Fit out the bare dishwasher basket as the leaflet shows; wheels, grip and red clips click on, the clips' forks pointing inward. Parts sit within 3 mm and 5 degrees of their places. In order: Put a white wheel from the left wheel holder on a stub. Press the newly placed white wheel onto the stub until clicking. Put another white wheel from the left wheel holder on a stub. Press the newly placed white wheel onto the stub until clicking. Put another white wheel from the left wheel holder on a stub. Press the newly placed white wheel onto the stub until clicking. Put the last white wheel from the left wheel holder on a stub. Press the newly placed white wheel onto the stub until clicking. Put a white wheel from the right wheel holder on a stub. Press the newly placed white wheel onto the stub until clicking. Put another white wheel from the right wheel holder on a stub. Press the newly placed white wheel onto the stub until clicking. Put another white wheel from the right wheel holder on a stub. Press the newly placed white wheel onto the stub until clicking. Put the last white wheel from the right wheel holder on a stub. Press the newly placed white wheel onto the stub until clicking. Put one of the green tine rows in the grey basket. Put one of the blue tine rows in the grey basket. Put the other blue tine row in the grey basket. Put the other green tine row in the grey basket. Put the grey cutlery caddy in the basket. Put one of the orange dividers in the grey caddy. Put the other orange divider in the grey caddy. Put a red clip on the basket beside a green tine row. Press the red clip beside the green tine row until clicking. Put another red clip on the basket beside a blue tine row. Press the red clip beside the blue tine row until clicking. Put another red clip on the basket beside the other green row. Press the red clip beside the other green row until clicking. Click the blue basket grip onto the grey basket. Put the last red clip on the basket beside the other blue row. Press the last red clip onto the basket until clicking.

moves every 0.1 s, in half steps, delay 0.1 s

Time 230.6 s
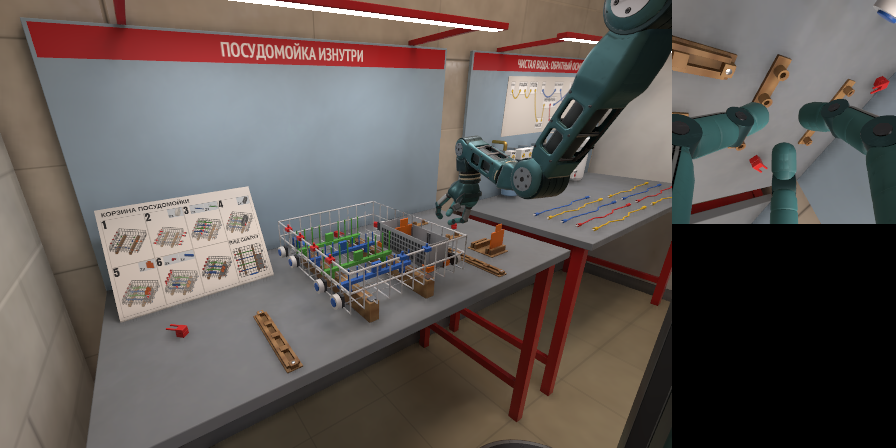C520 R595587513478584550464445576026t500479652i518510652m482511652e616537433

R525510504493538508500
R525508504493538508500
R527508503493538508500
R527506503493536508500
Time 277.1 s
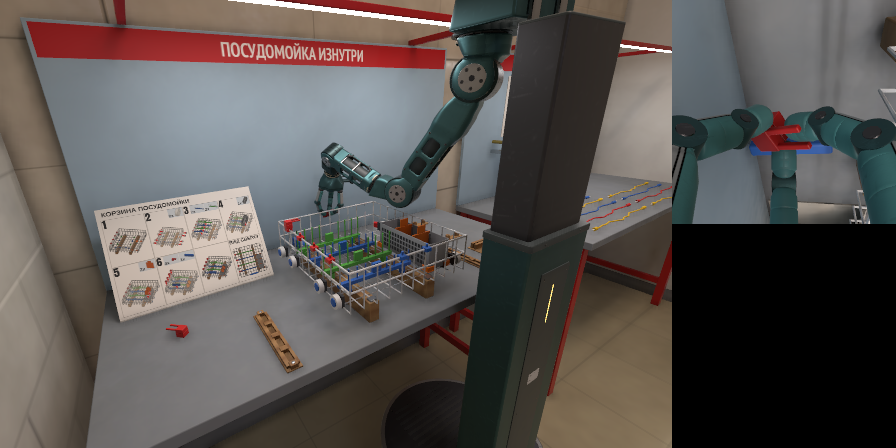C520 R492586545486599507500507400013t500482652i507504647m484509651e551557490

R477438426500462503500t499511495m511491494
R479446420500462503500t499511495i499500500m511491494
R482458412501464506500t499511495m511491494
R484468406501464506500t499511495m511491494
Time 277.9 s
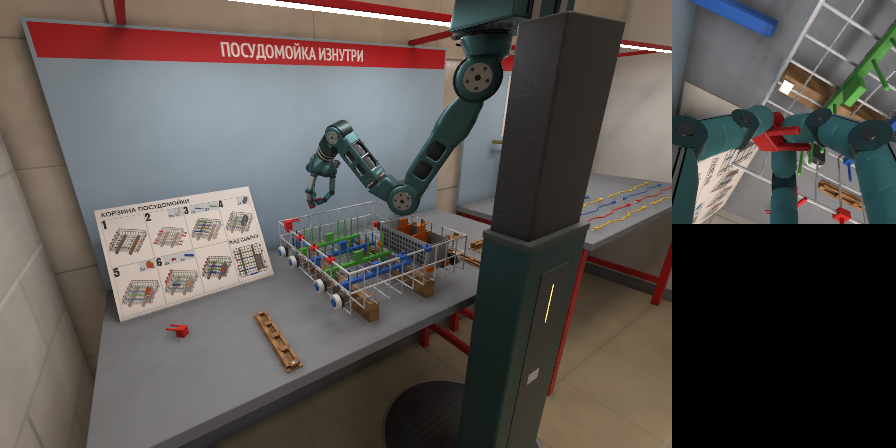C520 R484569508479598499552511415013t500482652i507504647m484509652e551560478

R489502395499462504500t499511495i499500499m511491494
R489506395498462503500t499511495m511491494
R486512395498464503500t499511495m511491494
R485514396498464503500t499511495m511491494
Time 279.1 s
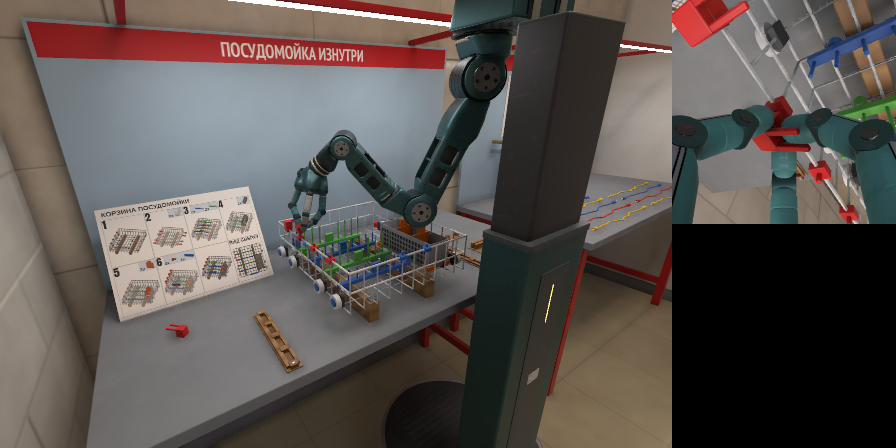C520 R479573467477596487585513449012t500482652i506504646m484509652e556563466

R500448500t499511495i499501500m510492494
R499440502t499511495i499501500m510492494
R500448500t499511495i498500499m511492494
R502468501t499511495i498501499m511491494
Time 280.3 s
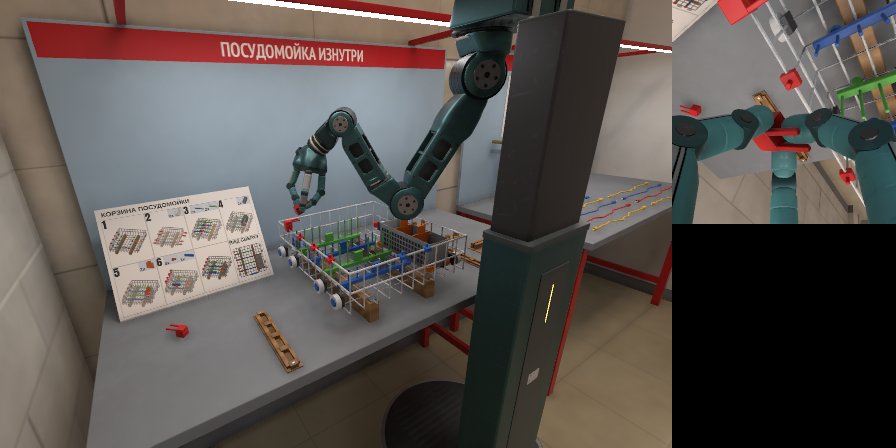C520 R479557467477596487585513449012t500483652i506504647m484509652e547555466

R500446500t499511495i499501500m510492495e493452499
R500452500t499511495i499501500m510492495e497454500
R500456500t499511495i499501500m510492495e500456500
R500458500t499510495i498501499m511491494e500458500
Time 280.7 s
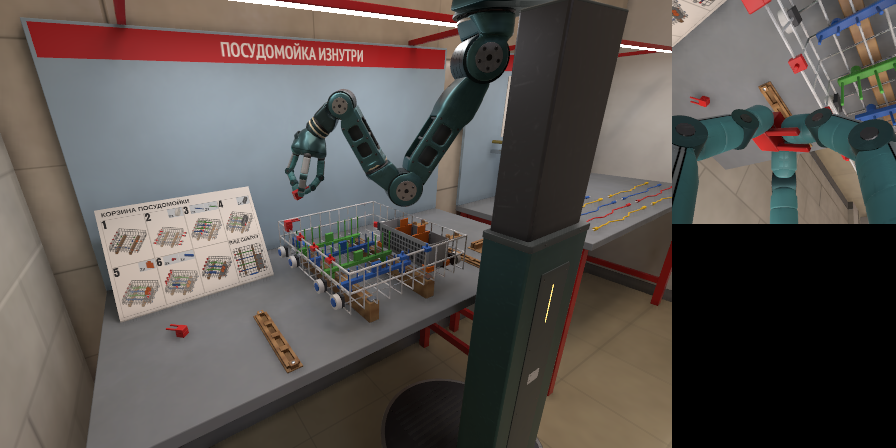C520 R479546467477596487585513449013t500483652i506504647m484509652e546545466

R500460500t499510495i498501499m511491493e500460500
R500466500t499510495i498501499m511491493e504462501
R500478500t499510495i498502499m511492494e513470500
Rt499511495i498502500m510492495
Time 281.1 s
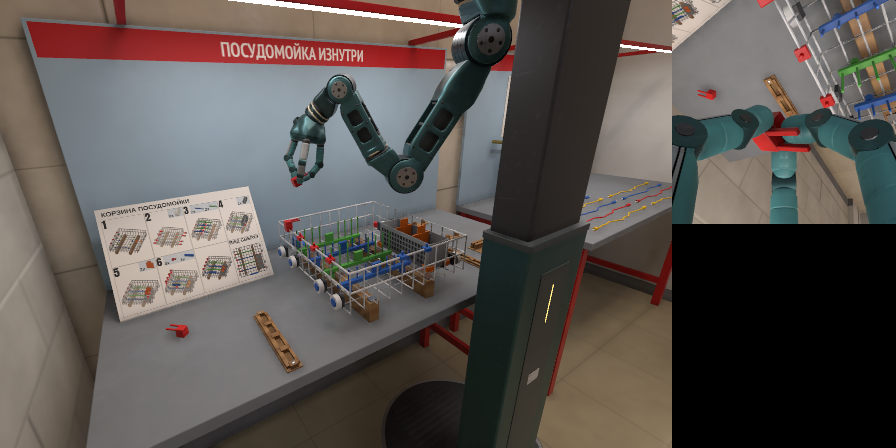C520 R479538467477596487585513449012t500482652i506504646m484509651e547537466

Rt499511495i498502500m510492495
Rt499510496i498502500m510492495
Rt499510495i498502499m511491494
Rt499510495i498502499m511491494
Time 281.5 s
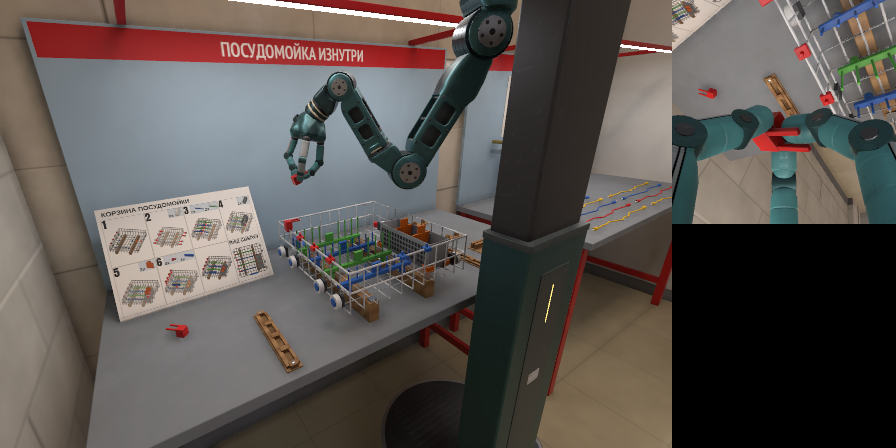C520 R479538467477596487585513449013t500483652i506504647m484509652e548537466

R500512500498500503500t499510495i498502499m511491494
R502542501495500509500t499510495i498502499m511491494
R503572502492500517500t499510495i498502499m511491494
R505588504491500521500t499508497i499503501m509492496
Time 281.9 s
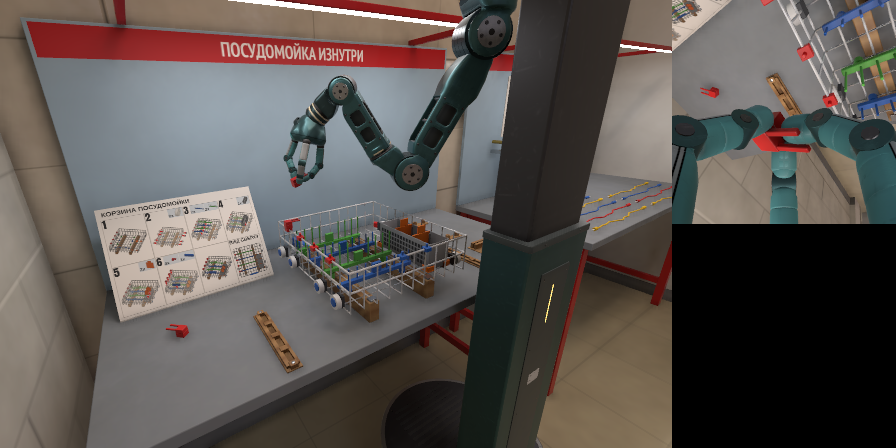C520 R478544467473595485585516449013t500483652i506504646m484509652e557541467

R505594504490500523500t499509496i498502500m510492495
R503596502490500523500t499510496i497502500m511491494
R503592502488502521500t499510496i496502499m512490493
R504578501491502518500t499510495i497502499m512491493
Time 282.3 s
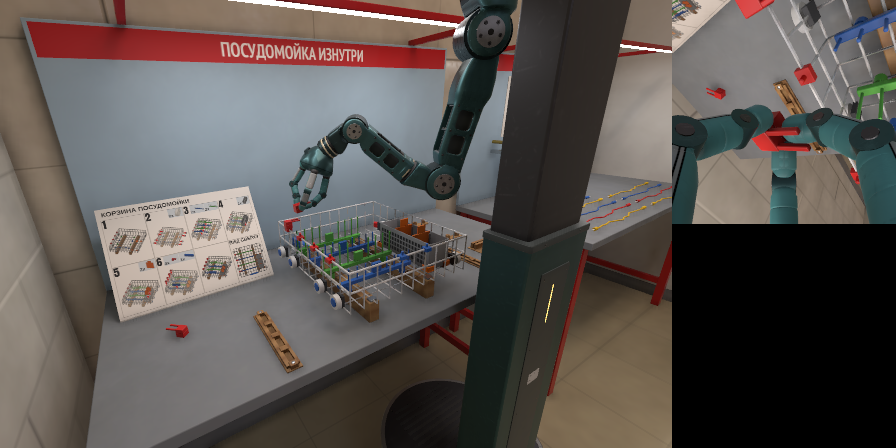C520 R479563467459588478582525448013t500482652i506504647m484509652e578546468

R503552500494500513500t499510495i497502499m511491494
R500524500497500508500t499510495i497502499m510492494
R500506500t499510495i497502499m510492494
Rt499510495i497502499m510492494
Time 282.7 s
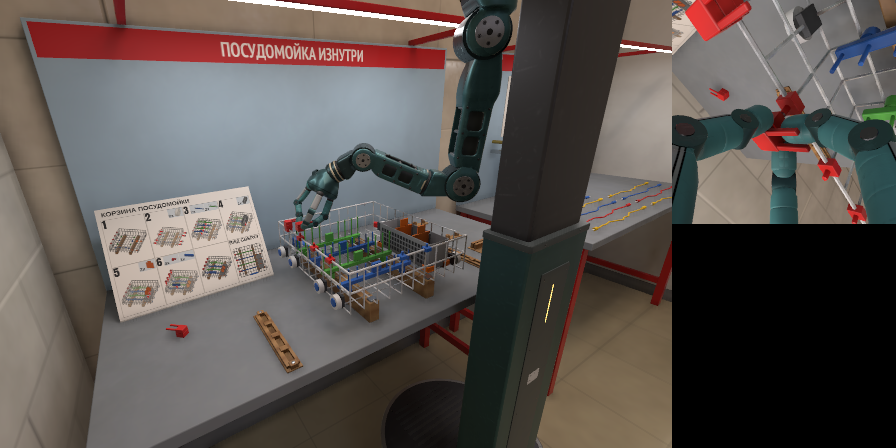C520 R479572467452584474579529446012t500482652i506504647m484509652e584547467

Rt499510495i498503499m510491494
R499500502500498500500t499510496i498503500m510491495
R499504502500496500500t499510496i498503500m510491495
R500508500499496502500t499510496i497503500m510492495
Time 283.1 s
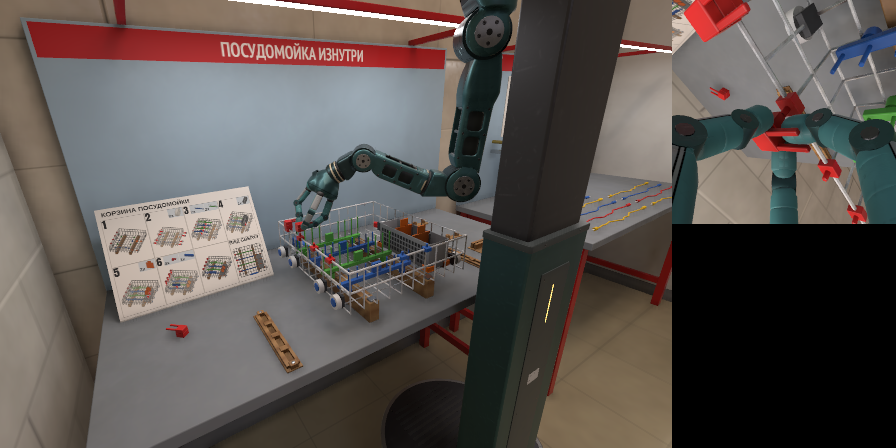C520 R479573467452584473580529447013t500482652i507504647m484509652e584547468

R498508499t499510496i497502499m511491494
R500508500500498500500t499510496i497502499m511491494
R500506500t499510495i497503499m511491494
R500508500t499510495i497503499m510491494
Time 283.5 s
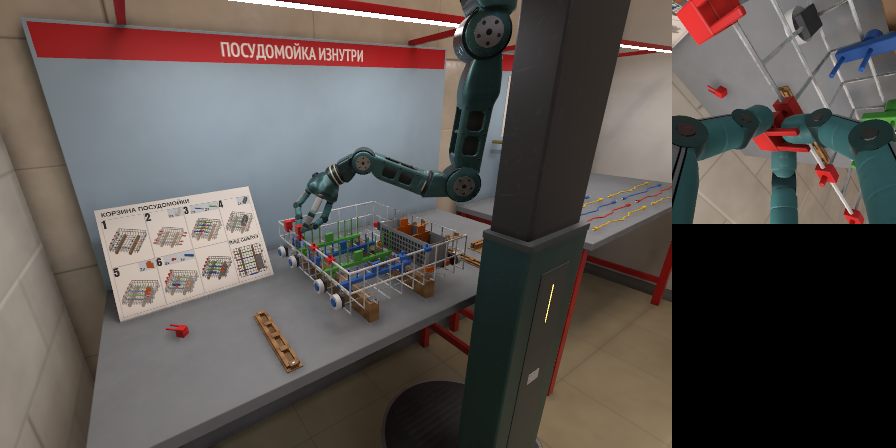C520 R479574467452584473581529448012t500482652i506504647m484509652e584547468

R500510500t499510496i498503500m509492495
R500508500t499510495i497503499m510491494
Rt499508496i499504500m508492495
Rt499508496i499504500m509492495
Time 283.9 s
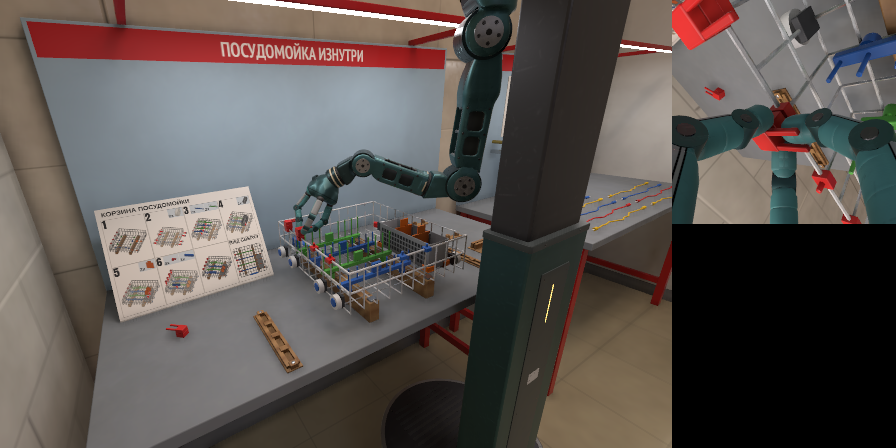C520 R479576467453584473581529448013t500483652i506504646m484509652e585547467

Rt499508496i499504500m509492495
Rt499508496i498503500m509492495
R500500500t500505498i499502500m505495497
Rt500501500m501500500
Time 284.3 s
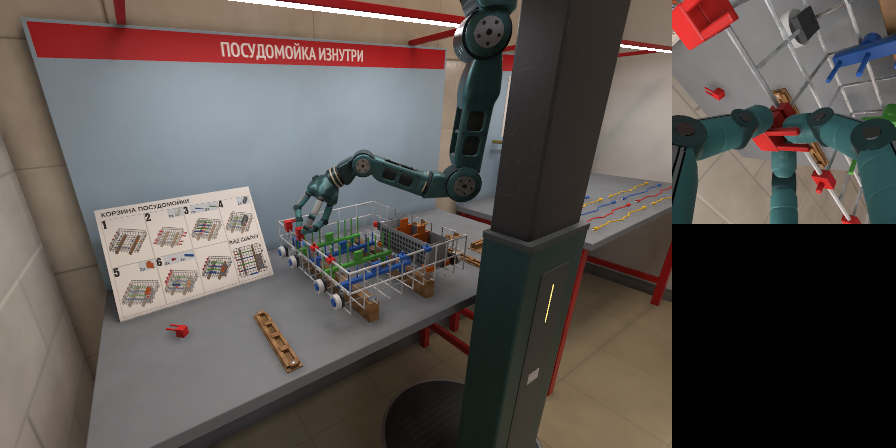C520 R479576467453584473581529448014t500482652i507504647m484509652e585547467

Rt500499500i501500500m499500500
Rt500498500i502501500m499501500
Rm498501499
Rt500497500i503502501m498501500
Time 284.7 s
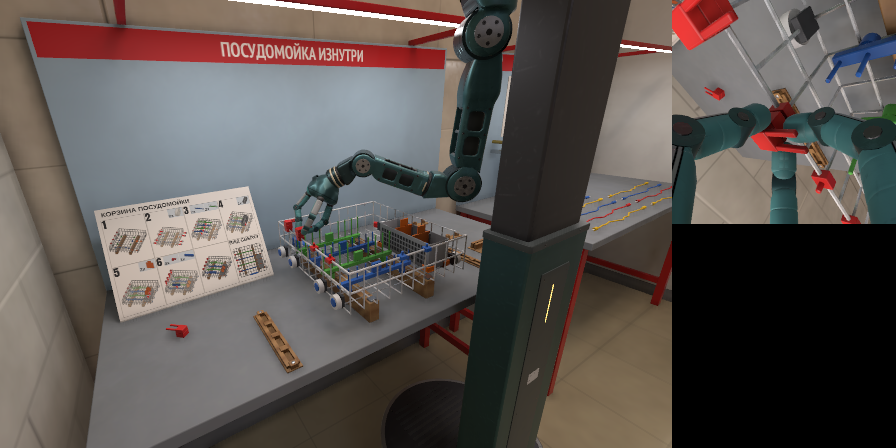C520 R479576467452584473581529448017t500480652i508505647m482510652e585547467

Rt500491500i510506503m493504500
Rt500486500i517510504m489507500
Ri517510504m490506500
Ri513507503
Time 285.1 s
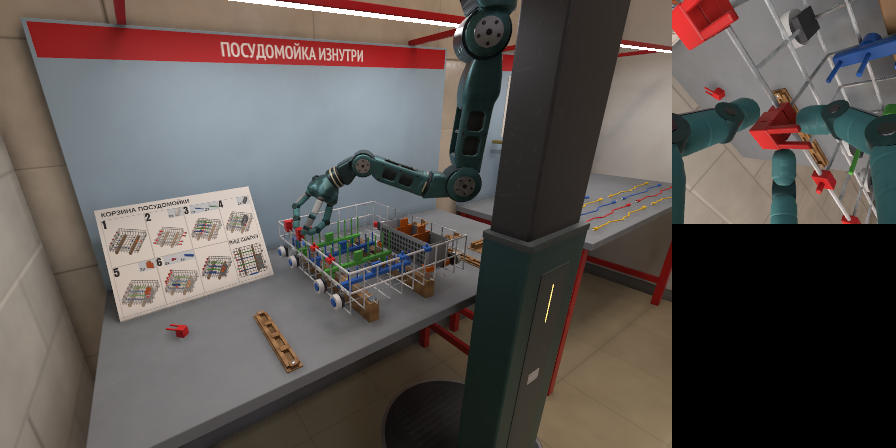C520 R479576467452584473581529448043t500468652i522513650m473516652e585547467

Ri507504502
Ri504502501
R500486500
R500456500
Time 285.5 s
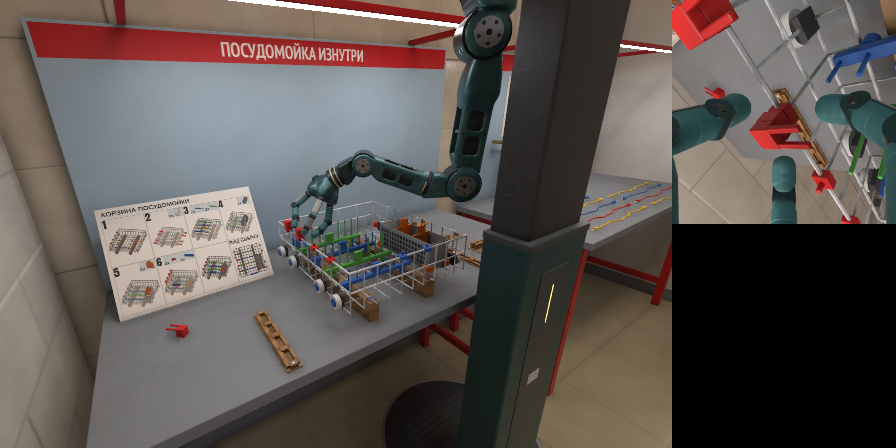C520 R479575467452584473581529448052t500466652i529517652m470517652e584547468

R498446499503500492500
R494468495510500480500
R491494493516500470500t500505500i496498500m504498500
R486504492520500465500
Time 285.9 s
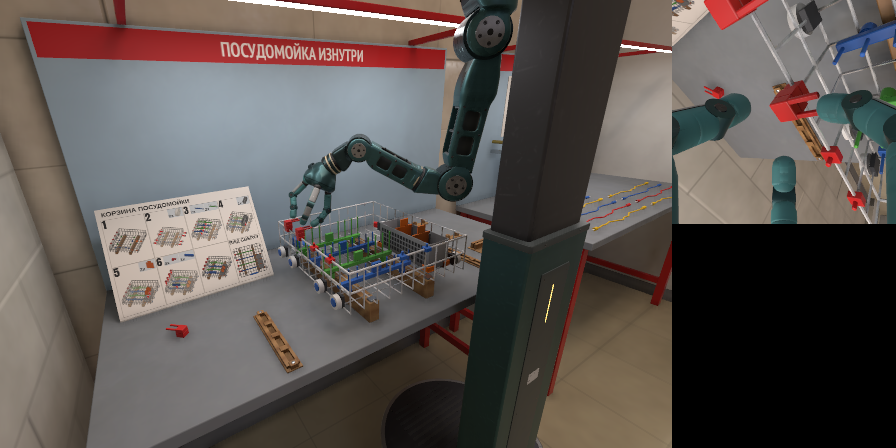C520 R478568467463590478584522450051t500466652i529517652m470517652e575546468

R486502492520500465500
R486502492519500466500t500504500i501500500m504498500
R488502493519500466500t500504500
R489502491520500465500t500504500m503498500
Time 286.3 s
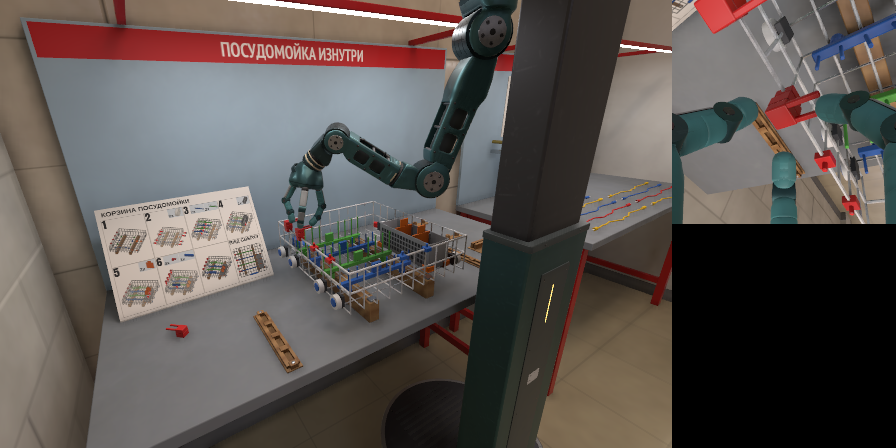C520 R476569466487599492587508452044t500472652i529517653m475514652e559542465

R491502493517500472500t500504500m504498500
R494502495510500485500t500504500
Rt500504500m503498500
Rt500504500m504498500
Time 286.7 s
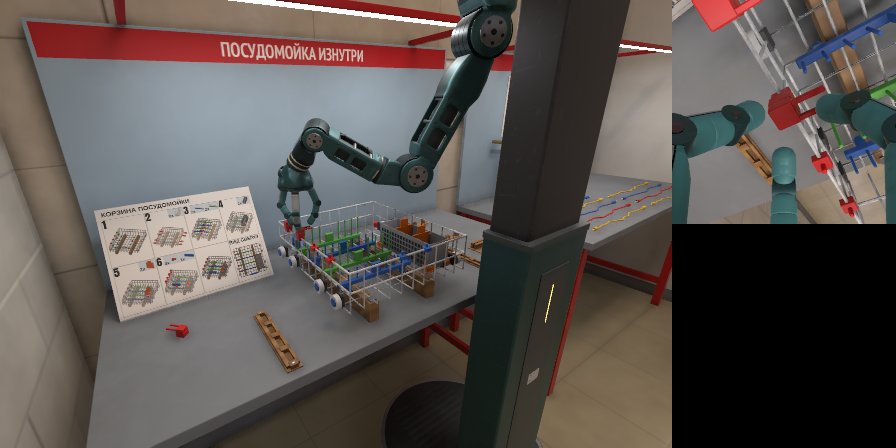C520 R475570465501600500588499452038t500477652i529517652m479512652e551538463

Rt500504500
Rt500504500m504498500
R500500500t500504500m504498500
Rt500504500m504498500
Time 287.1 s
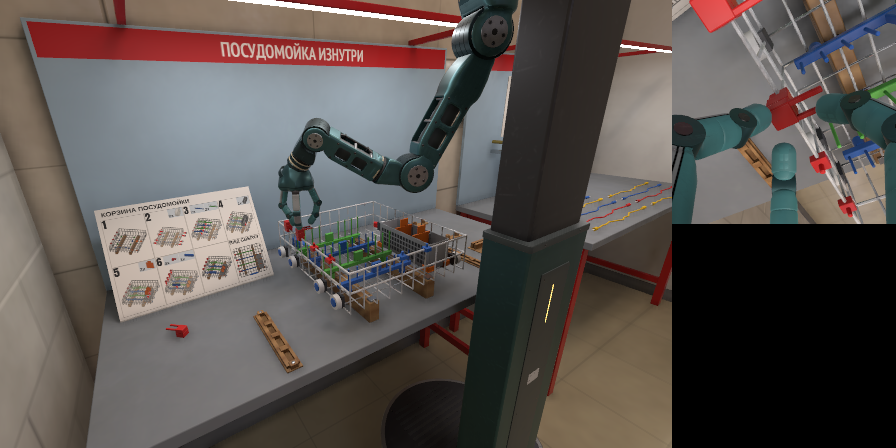C520 R476570465500600500588500452031t500482652i529517652m483510652e551538463

Rt500504500m504498500
Rt500504500m504498500
Rt500504500m504498500
Rt500504500m504498500
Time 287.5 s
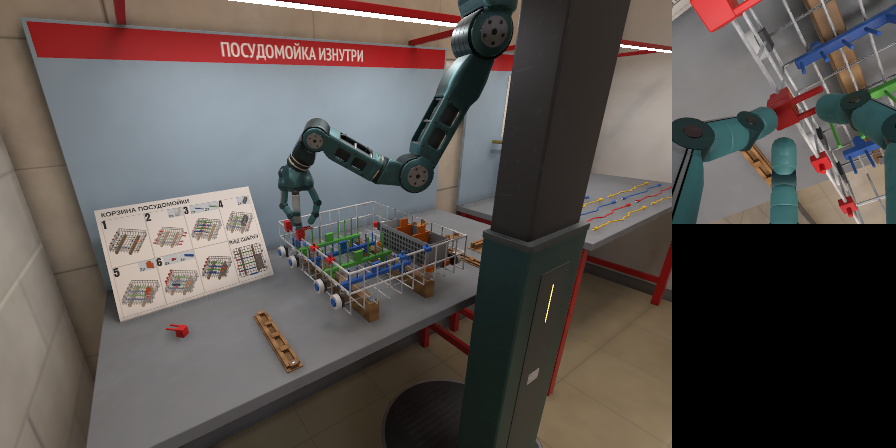C520 R476570465500600500588500452025t500487652i529517652m487508652e551538463

Rt500504500m504498500
Rt500504500m504498500
Rt500505500m504498500
Rt500505500m504498500
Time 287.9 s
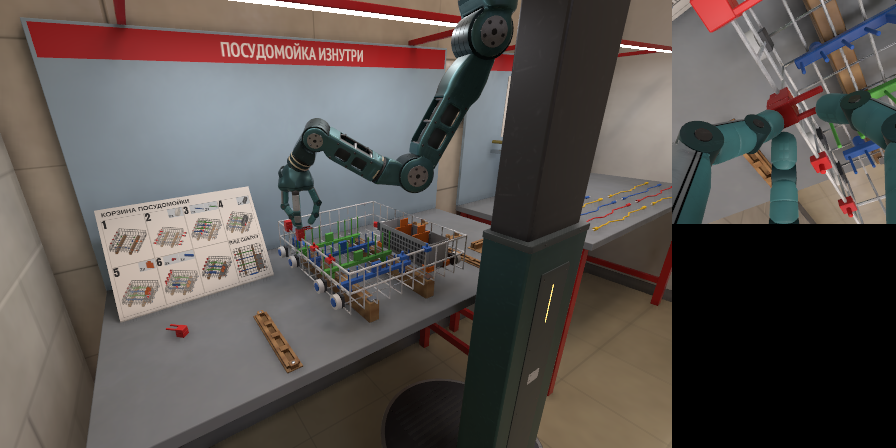C520 R475570465500600500588500452018t500492652i529517652m491505652e551538463

Rm504497500
Rt500501499i498499500m502499499
Rt500504498i494497499m506497497
Rt500502499i496498500m504498499
Ri496498500
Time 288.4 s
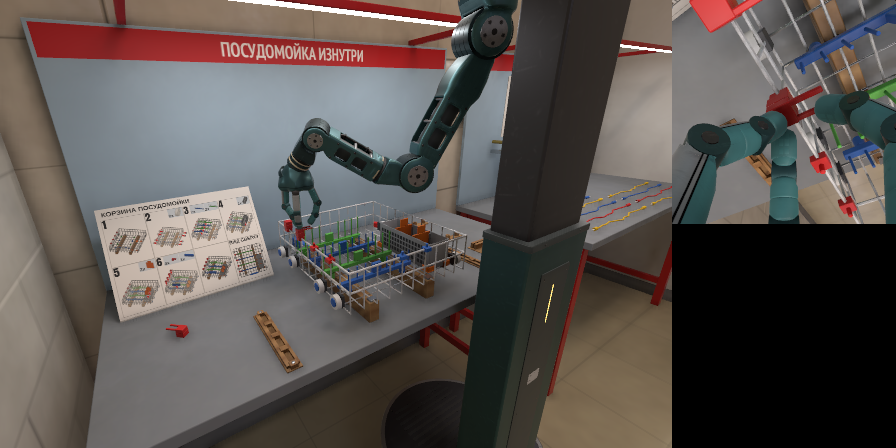C520 R476570465500600500588500452014t500494653i526515652m492504653e551538463

Rt500502500i497498501
Ri496498500
Ri496498500
Ri495497500
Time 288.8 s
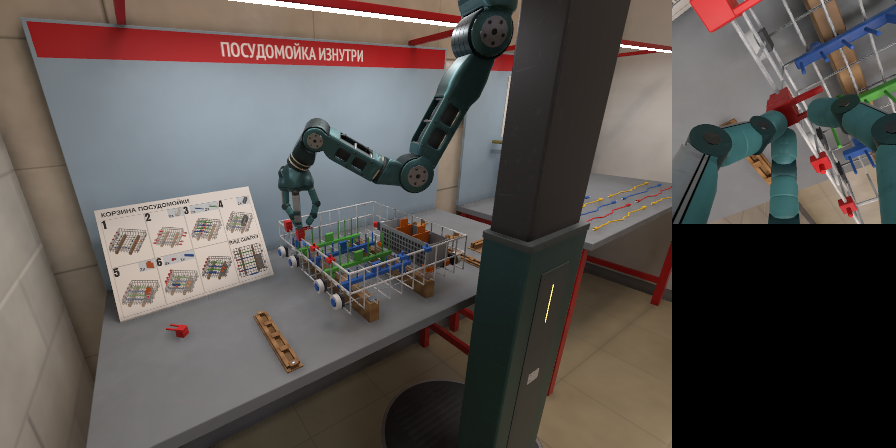C520 R476570465500600500588500452011t500493654i522513653m493504654e551538463

hold
R500504500i496497500
R500514500i495497500
R500522500i495497500
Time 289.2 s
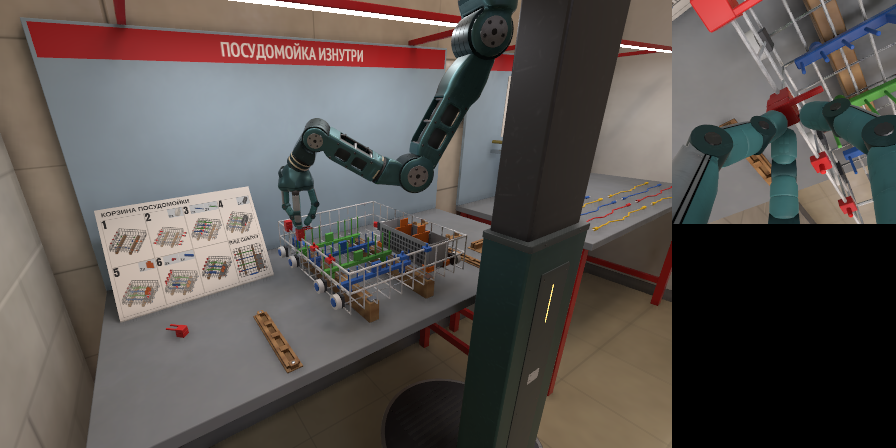C520 R475570465500600500588500452008t500493654i518510653m493504654e551538463

R502526501i495497500
R502536501i495497500
R500540503i495497500
R500544503i495497499
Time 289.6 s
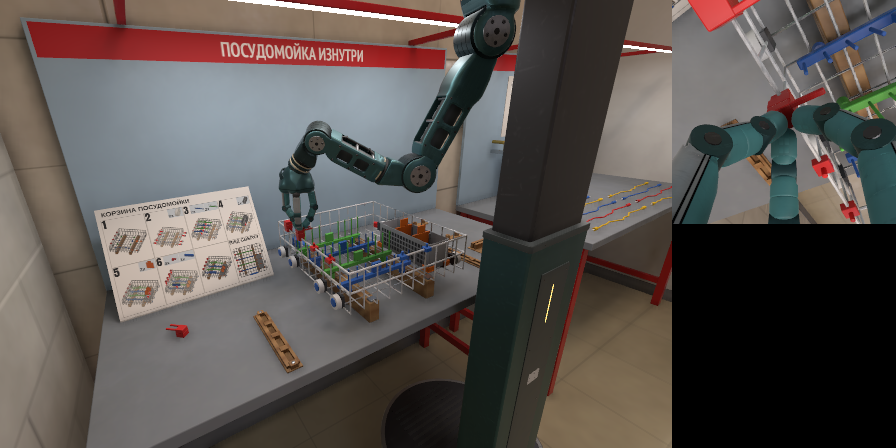C520 R475571465498600500588502452003t500494653i512507653m493504653e552538463

Ri495497499
Rt500504498i496498498m504498498
Rt500508496i491495495m509495495
Rt500509495i489494493m511494493
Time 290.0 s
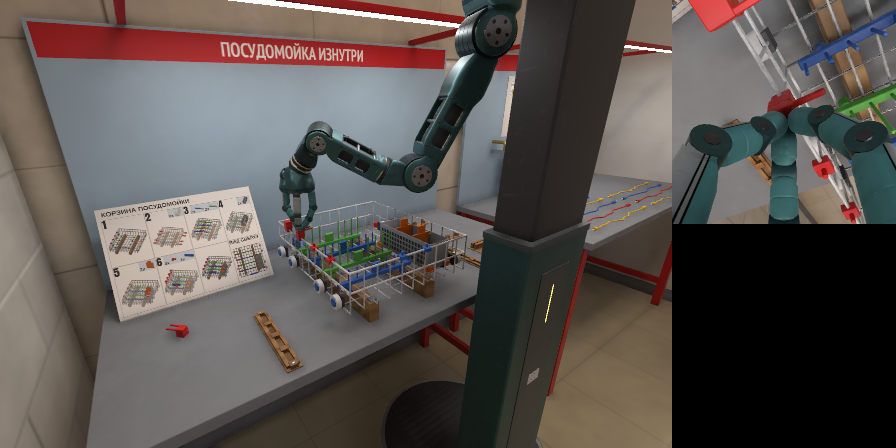C520 R475571465497600500588502452002t500494653i511506653m493504653e552539463

R502532501t500510495i488493493m512493493
R502508501t500510495i487492493m513493493
R502482507500504497500t500508496i488493493m511494494
R505456517496512505500t500497499i498499497m501499498
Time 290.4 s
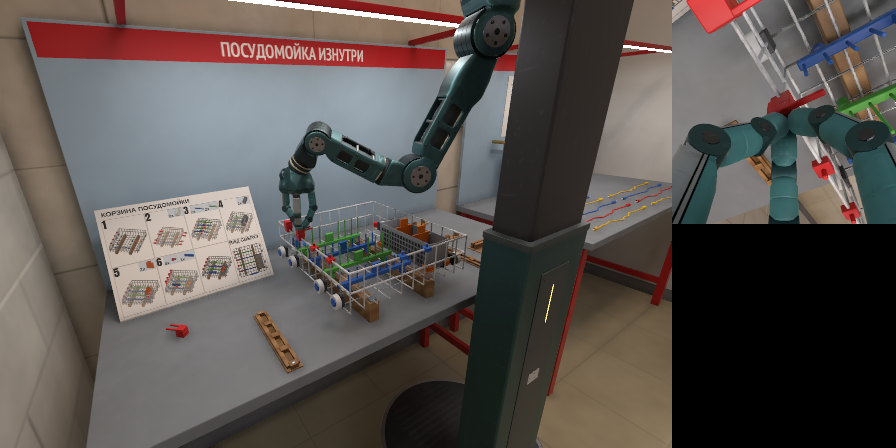C520 R476571465500600500588500452000t500495652i508505652m493504652e552539463

R512446533494520511500t500485500i511506500m489506500
R523458551493528512500t500480500i515509501m484509500
R527478567493534512500
R525492578492536514500
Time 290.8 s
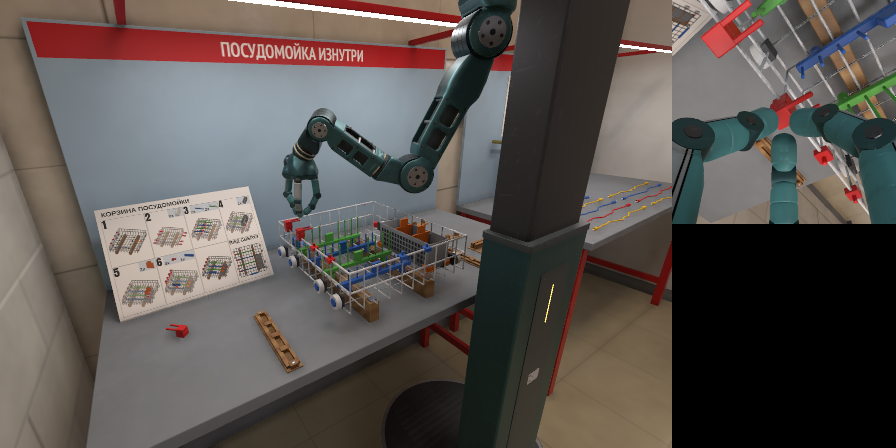C520 R478562473492600496578504438024t500479652i518510652m483510652e554540467

R526500584492534514500
R528506588493534515500
R532508589493536515500
R535510591493536515500
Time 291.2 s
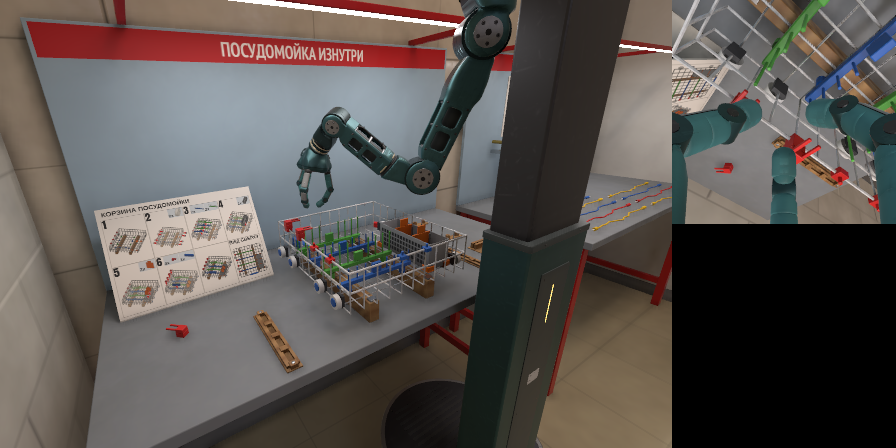C520 R483562491480598494559507420036t500474652i523513652m478513652e562543472

R534512593493534515500
R534514593493534515500
R534516593494536513500
R534516596493536512500
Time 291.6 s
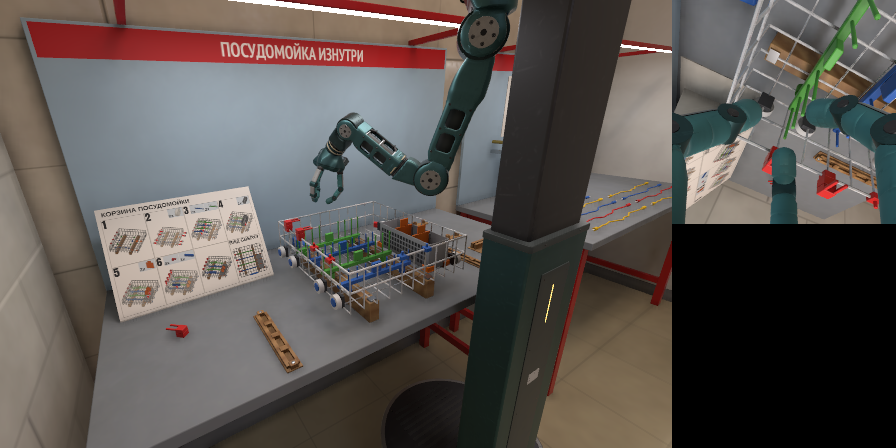C520 R491564510468594495536508407036t500474652i523513652m477513652e569544475

R537518595492536514500
R538518594493536515500
R540520592494534513500
R540524592493534512500
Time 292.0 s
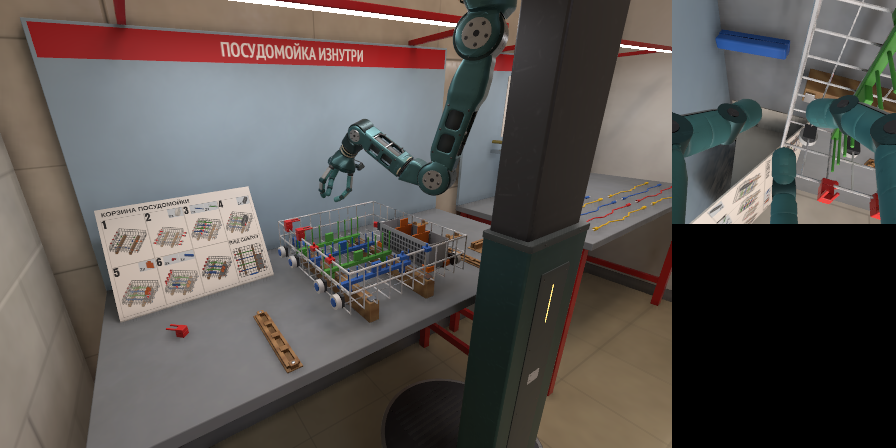C520 R498568530457590499511504401036t500474652i523513652m477513652e573545479

R539526589492536514500
R540528588492536514500
R544530586493536512500
R547534583493536512500
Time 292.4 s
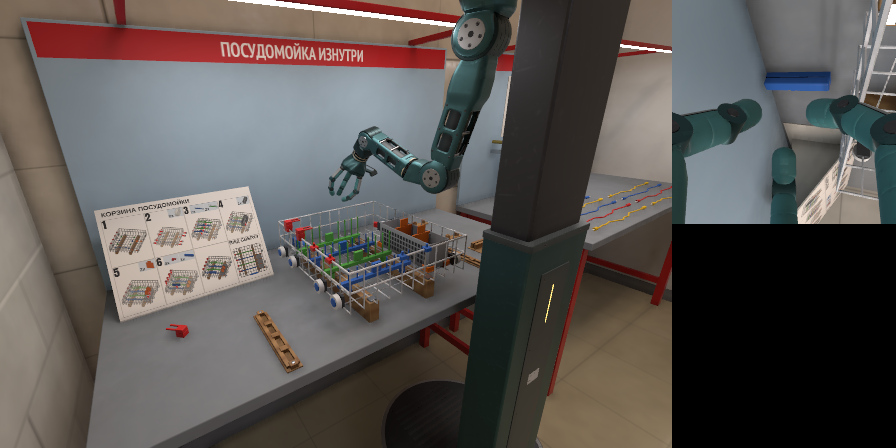C520 R506574549449586505485497401036t500474652i523513652m477513652e575544483

R548536578493536512500
R552540574492536514500
R555546566492536514500
R560550560490534513500
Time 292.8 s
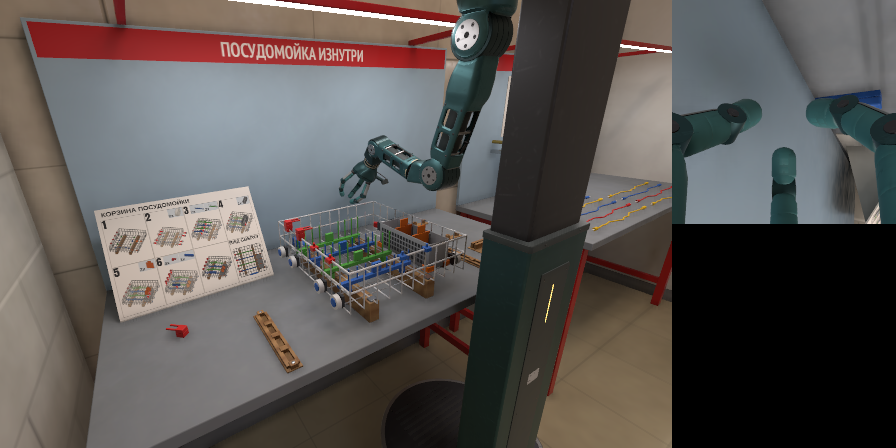C520 R517582566443581514461488409036t500474652i523513652m477513652e577544487

R561550555491534511500
R563552552491536511500
R564556548492536514500
R564556548492536514500
